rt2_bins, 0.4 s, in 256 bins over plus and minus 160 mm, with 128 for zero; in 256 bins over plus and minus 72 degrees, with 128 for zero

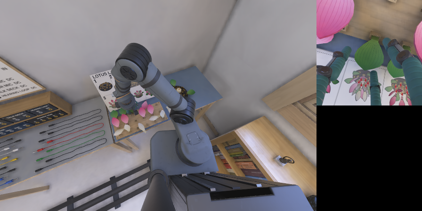R 396 345 40, 25 9 -96, -95 20 -23, 71. Base. Head -4 61. Camera 5 164 759, 48 -3 -88, -7 -100 0

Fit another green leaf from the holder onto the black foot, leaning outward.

0 128 128 128 128 128 128 170 128 128 128 128 128
